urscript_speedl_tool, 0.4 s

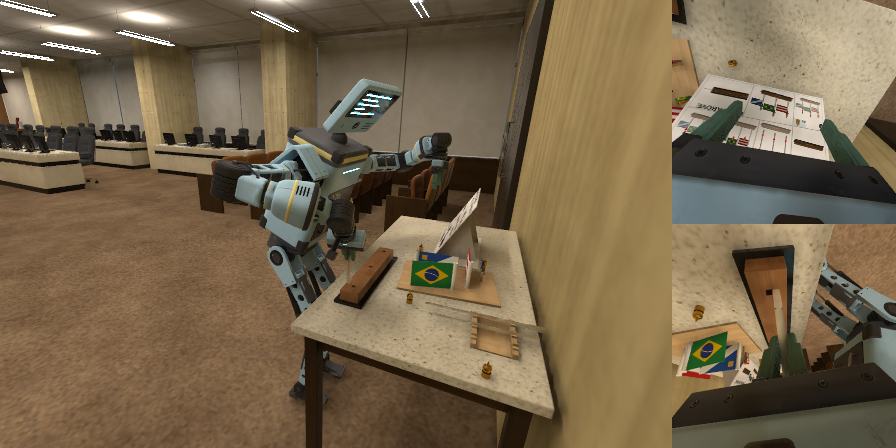R 53 410 939, 17 81 56, -96 1 28, 11. L 492 278 1517, 1 100 0, 44 0 90, 110. Base. Camera 568, 1 31 95, 100 -2 0

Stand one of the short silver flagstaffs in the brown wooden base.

speedl(in_tool([-0.004, -0.032, 0.032, -0.08, 0.02, -0.12]), a=5) # right
rq_move(238) # right
speedl(in_tool([0.000, 0.000, 0.000, 0.00, 0.00, 0.00]), a=5) # left
rq_move(0) # left
set_base([0.000, 0.000, 0.000])
